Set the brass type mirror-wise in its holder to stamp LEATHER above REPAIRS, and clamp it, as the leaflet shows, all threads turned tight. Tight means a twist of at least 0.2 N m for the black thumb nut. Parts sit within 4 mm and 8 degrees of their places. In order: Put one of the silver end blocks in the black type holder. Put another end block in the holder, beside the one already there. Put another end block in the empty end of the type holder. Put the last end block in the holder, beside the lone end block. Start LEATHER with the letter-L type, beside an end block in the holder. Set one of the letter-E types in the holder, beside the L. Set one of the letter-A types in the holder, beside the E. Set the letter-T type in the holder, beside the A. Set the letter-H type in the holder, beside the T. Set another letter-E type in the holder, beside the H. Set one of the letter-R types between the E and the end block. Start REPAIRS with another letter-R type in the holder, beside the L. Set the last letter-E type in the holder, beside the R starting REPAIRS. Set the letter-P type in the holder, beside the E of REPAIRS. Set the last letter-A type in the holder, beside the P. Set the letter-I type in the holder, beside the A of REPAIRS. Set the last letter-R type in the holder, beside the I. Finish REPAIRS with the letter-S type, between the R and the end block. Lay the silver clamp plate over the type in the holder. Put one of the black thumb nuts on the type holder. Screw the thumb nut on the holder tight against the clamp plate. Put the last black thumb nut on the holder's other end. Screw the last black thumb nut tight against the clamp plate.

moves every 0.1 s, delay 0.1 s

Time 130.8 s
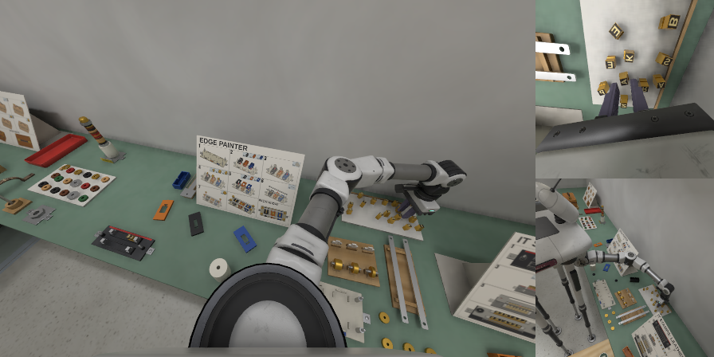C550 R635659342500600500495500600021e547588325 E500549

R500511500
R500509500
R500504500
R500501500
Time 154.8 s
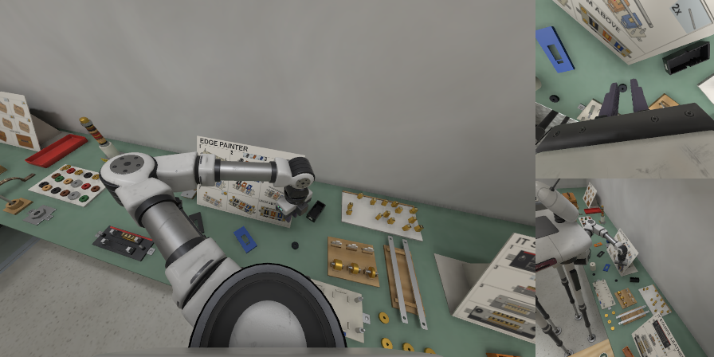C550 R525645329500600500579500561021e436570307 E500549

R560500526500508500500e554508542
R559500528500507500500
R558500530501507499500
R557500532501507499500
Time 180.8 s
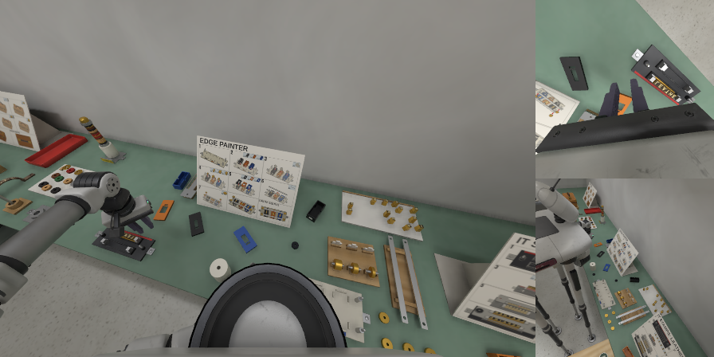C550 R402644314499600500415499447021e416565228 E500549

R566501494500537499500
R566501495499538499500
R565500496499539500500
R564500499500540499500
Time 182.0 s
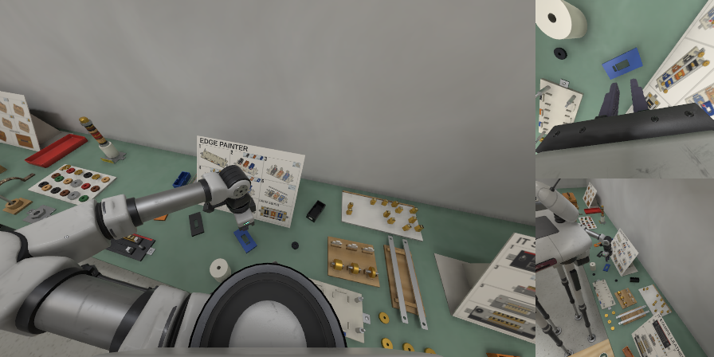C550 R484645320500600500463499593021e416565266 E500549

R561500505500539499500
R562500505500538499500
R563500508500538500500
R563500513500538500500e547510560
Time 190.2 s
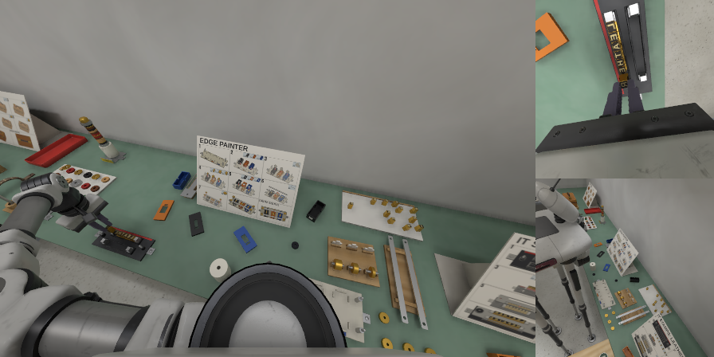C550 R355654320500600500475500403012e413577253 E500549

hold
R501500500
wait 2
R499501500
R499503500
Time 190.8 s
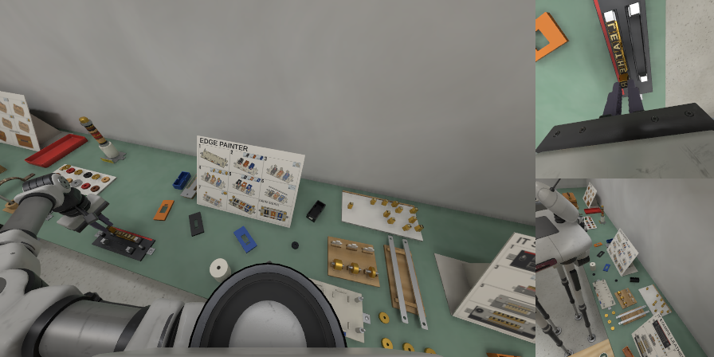C550 R356654320500600500474500403012e413577253 E500549

R500505500
R500506500
R500506500
R500506500
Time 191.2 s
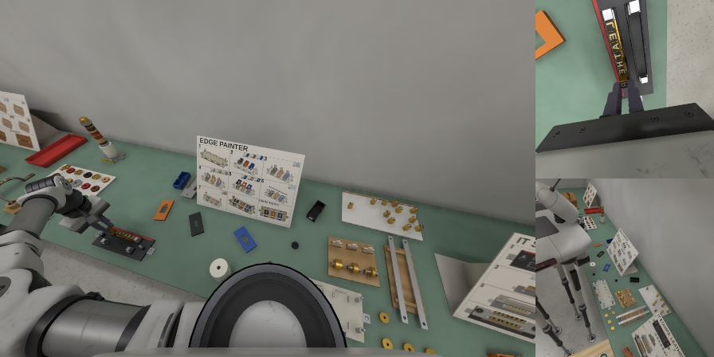C550 R355656320500600500474500403012e413578253 E500549

hold
hold
hold
R500505500
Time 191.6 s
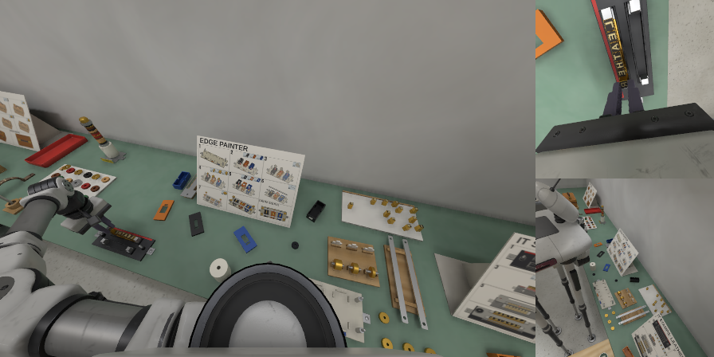C550 R355658320500600500474500403012e413579254 E500549

R500509500
R500509500
R500507500
R500507500
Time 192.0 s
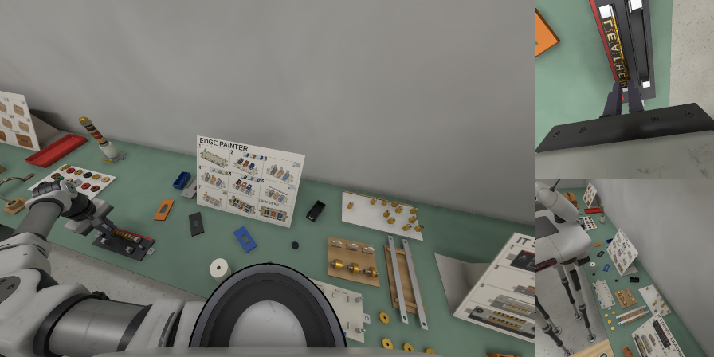C550 R355661320500600500474500403012e413581254 E500549

R500506500
R500504500
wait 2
R500501500
R500500500500500500510
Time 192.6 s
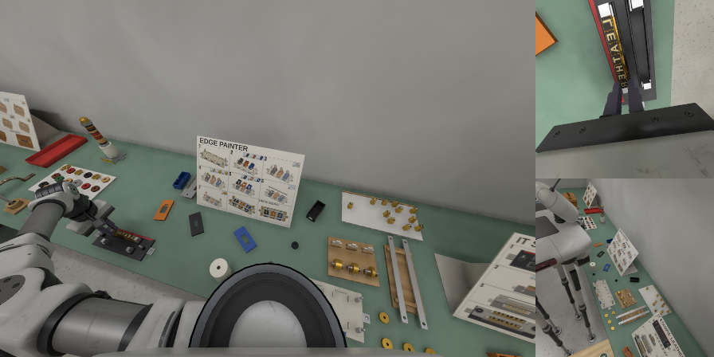C550 R355662320500600500474500403012e413582255 E500549

R500500500500500500509
hold
hold
hold
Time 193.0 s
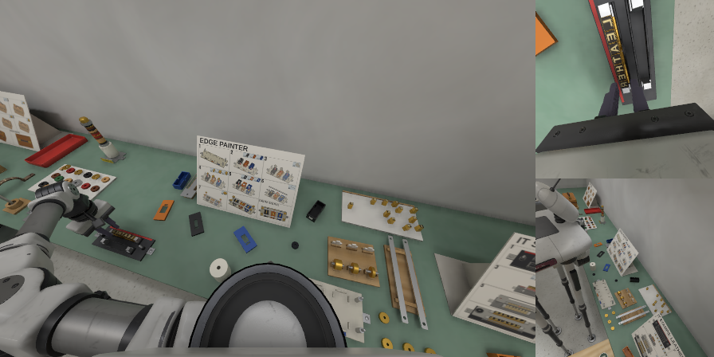C550 R355662320500600500474500403021e413582255 E500549

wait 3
R504483499500503500500
R511468498500506500500
R532470497500511500500
R553482495500516500500
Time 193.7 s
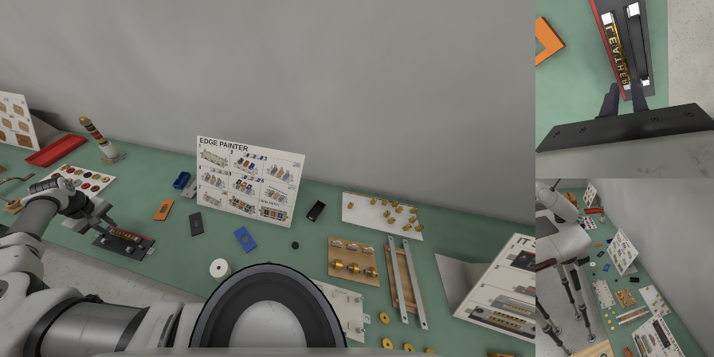C550 R358655320500600500470500405021e413577251 E500549

R562491494500520500500
R565495493500522500500
R566497493500523499500
R565498493500525499500
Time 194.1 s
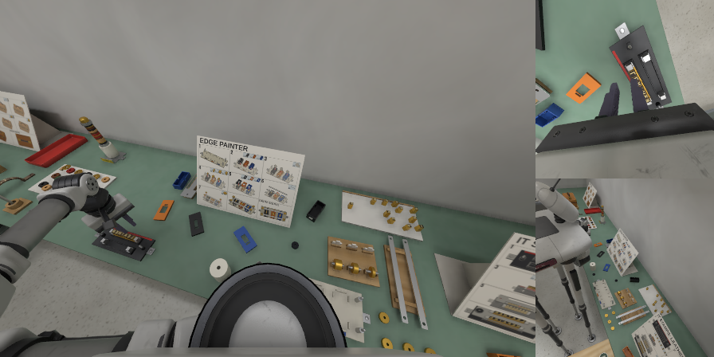C550 R383650318499600500444499417021e414568236 E500549

R565499494500526499500
R565500494499528499500
R566500495499529499500e501497495
R565500495500530499500
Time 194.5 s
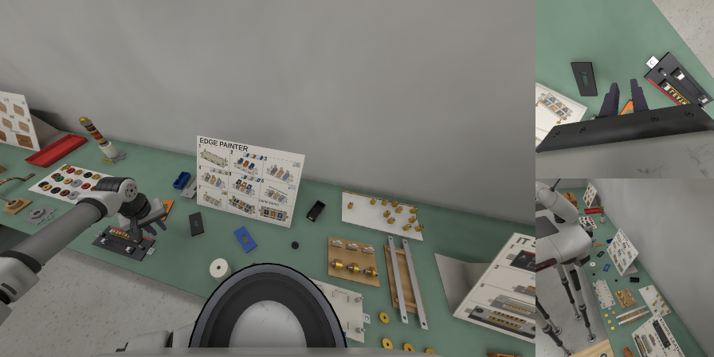C550 R411649315499600500417499445021e416563230 E500549

R565501496500532499500
R566501498500533500500
R566500500500533500500
R565500501500533499500
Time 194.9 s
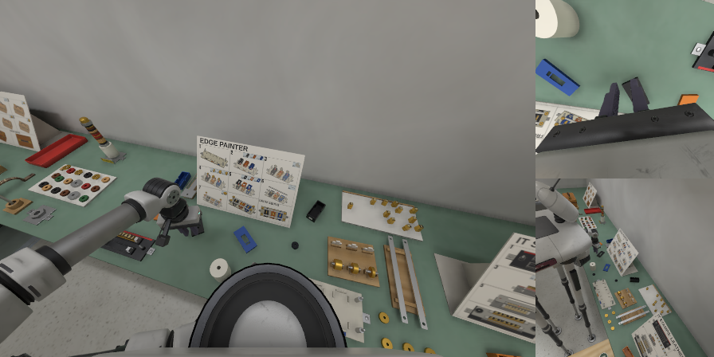C550 R440650314499600500401499489021e416561233 E500549

R565500503500534499500
R565500507500535499500
R564500512500536500500
R563500515500536500500e508509568
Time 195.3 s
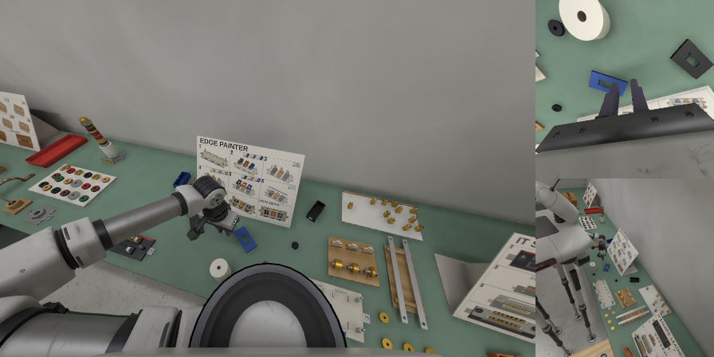C550 R468650316499600500408499540021e414562250 E500549

R563500514499536499500e515511570
R563500510500536499500e523509569
R564500504500536500500e528507568
R565500499500536500500
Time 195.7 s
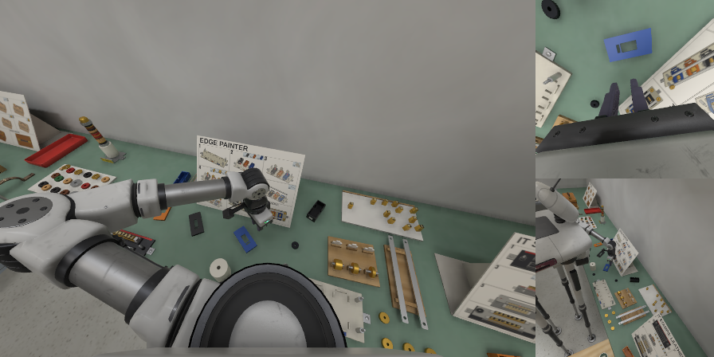C550 R496649322500600500443500582021e421564281 E500549

R565500498500535499500
R564500498500535499500
R564500502500535499500
R564500507500535500500
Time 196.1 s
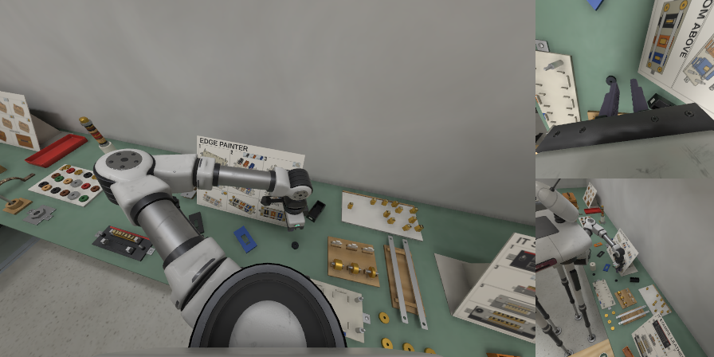C550 R524650322500600500495500600021e439567309 E500549

R564500511500535500500
R563500513500534499500
R563500515501533499500
R562500516501532499500
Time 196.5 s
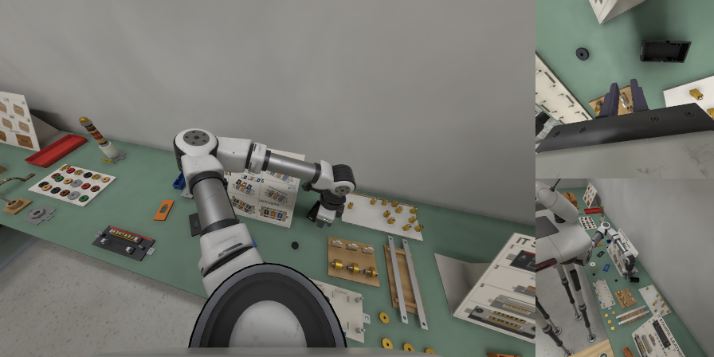C550 R552650327499600500546501589021e465570329 E500549

R562500517500531499500e558510516
R562499519500530500500e558510511
R562500520501529500500
R561500521501528499500
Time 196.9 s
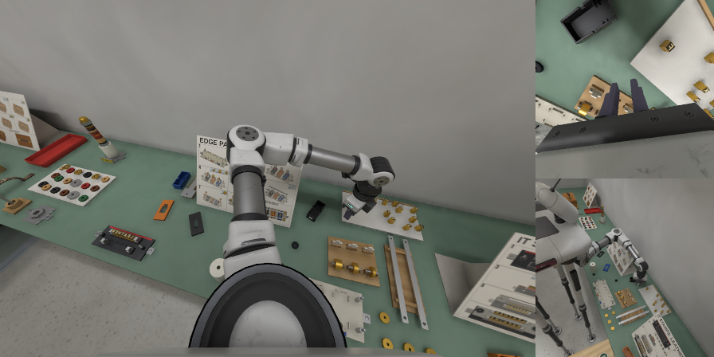C550 R580648335500600499582501557021e492572336 E500549

R561500521500526499500
R561501521500525499500
R561501521501524499500
R560501521501522499500
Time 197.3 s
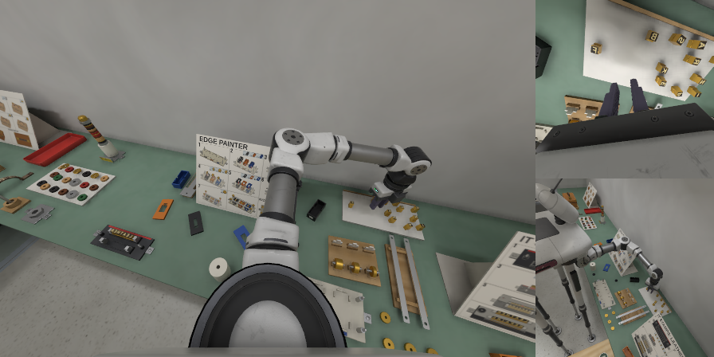C550 R607648344500600499598500520021e519576336 E500549

R557502521501519499500
R553504520501516500500
R541508516502513500500
R526513510502509499500
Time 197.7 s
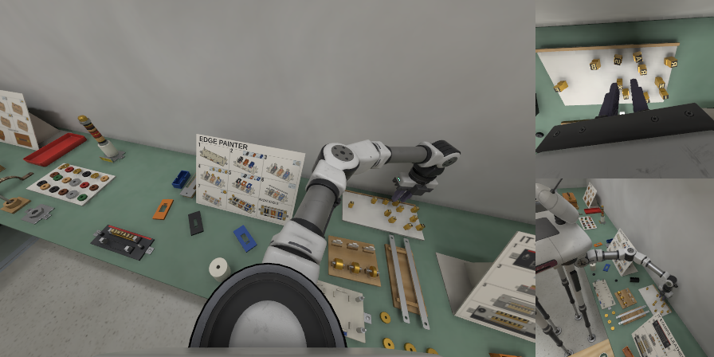C550 R632649352499600499599500489021e547580326 E500549

R512510507501504499500
R503504505
hold
R499500502501500500500
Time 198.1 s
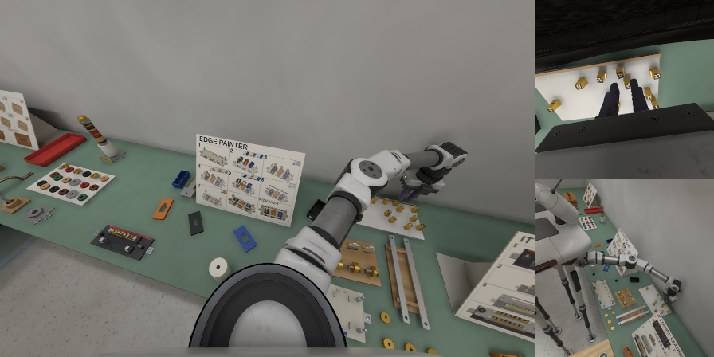C550 R640652355500600499598500481021e558584319 E500549

hold
R500500500
hold
hold
hold
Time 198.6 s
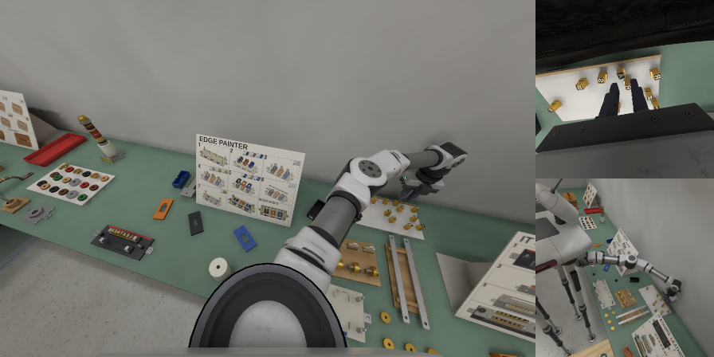C550 R639652355500600500598500480021e557584319 E500549

R500508492e497499501
R500515485
R500515488
R500513496
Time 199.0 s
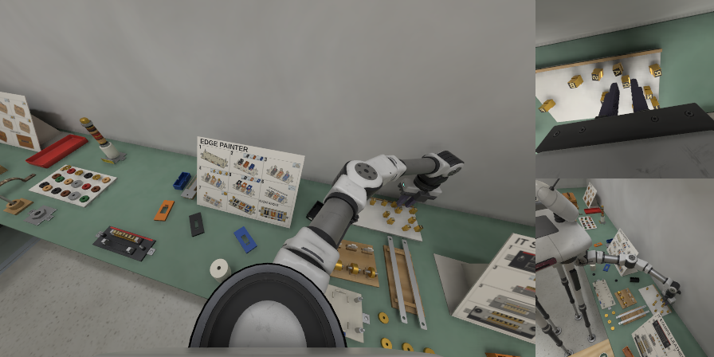C549 R639659351500600500598500480021e556586320 E500549

R500511501
R500510500
R500507500
R500505500
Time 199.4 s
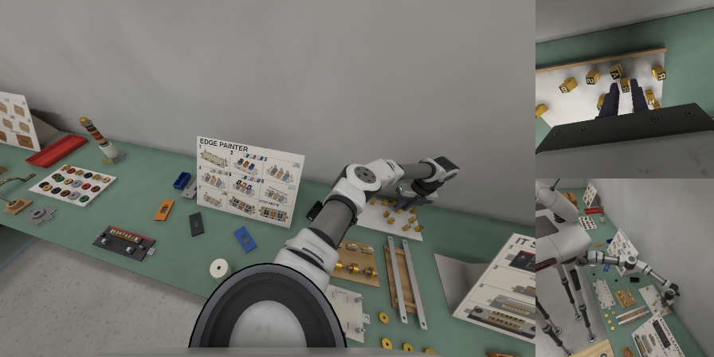C550 R639663351500600500598500481021e556589319 E500549

hold
hold
R500500500500499500479
hold
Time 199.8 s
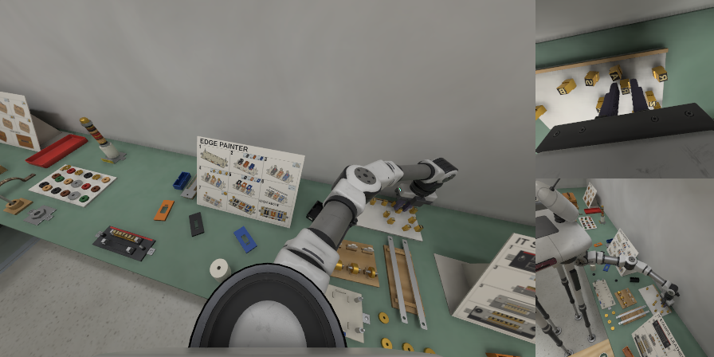C550 R639664351500600500598500481021e557590319 E500549

hold
hold
hold
hold
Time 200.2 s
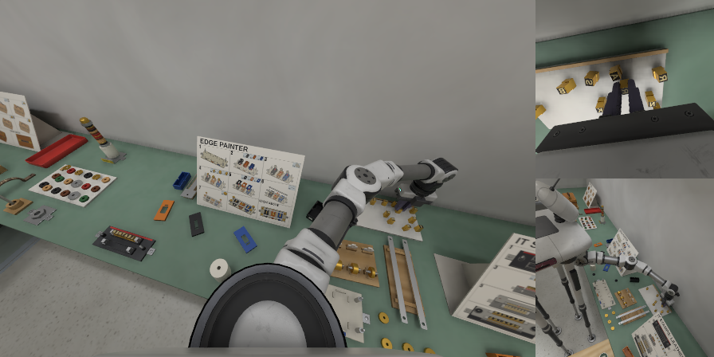C550 R639664351500600500598500481012e557590319 E500549

hold
hold
R500481500
R498461500
R485450498500498499500
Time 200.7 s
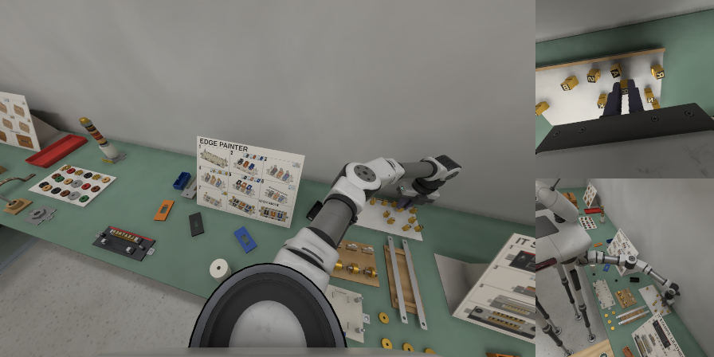C550 R639659351500600500598500481012e556588319 E500549

R470451495499495500500
R455458494499493500500
R446466492499493500500
R440472491499493501500
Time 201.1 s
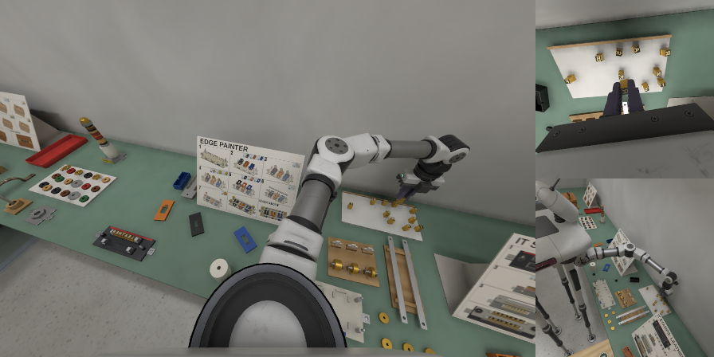C550 R625640349501600501599499489012e540576330 E500549

R438477491499492501500
R437480490499492500500
R437481490499491500500
R436483490499490501500
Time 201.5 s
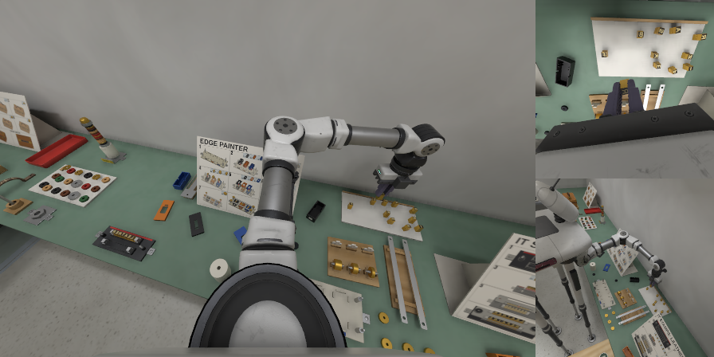C550 R598630344501600501600499501012e511567336 E500549

R436486490499490501500
R435488491499490501500
R435490490499490501500
R435492490499489500500
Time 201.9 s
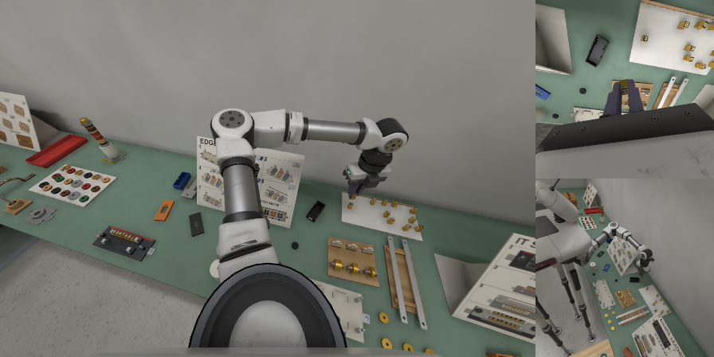C550 R570624339500600500599500516012e483561333 E500549

R434494490500489500500
R434496490500489500500
R435498490499488501500
R435500491499488501500
